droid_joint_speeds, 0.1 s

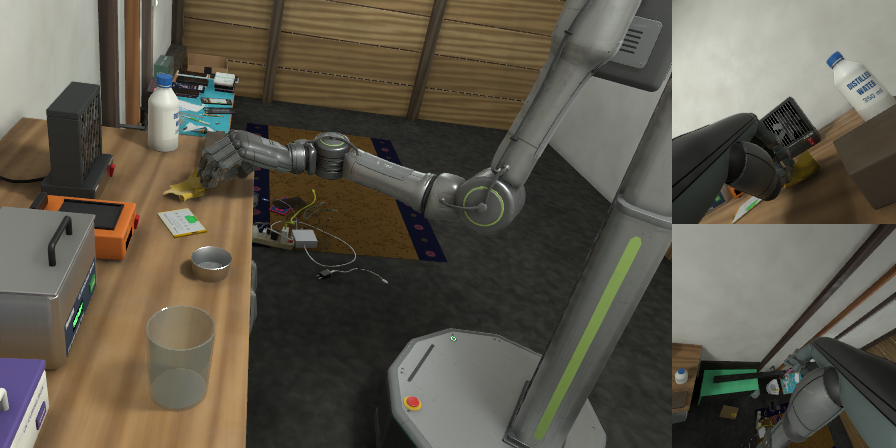R joints 132 14 22 15 -114 20, 673 -22 1725, 0 0 -100, 100 0 0, 114, tips 18 -13 147, 25 124 148, 5 125 149, -15 125 145, -33 123 122. L joints 4 6 86 -75 -45 84, 645 461 834, 52 50 -69, -50 -48 -72, 0, tips 19 -52 145, 26 -66 149, 5 -63 147, -15 -60 144, -33 -63 130. Torso joints 841. Camera -11 1275 1365, 36 -79 -50, -85 -49 17

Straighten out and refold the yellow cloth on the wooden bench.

[0.01, 0.00, -0.02, 0.00, 0.02, 0.00, 0.00, 0.000, 0.000, 0.000, 0.000, 0.000, 0.000, 0.000, 0.000, 0.000, 0.000, 0.000, 0.000, 0.000, 0.000, 0.000, -0.01, -0.03, -0.02, -0.05, 0.01, 0.03, 1.00, 0.000, 0.000, 0.000, 0.000, 0.000, 0.000, 0.000, 0.000, 0.000, 0.000, 0.000, 0.000, 0.000, 0.000, 0.000, 0.000]
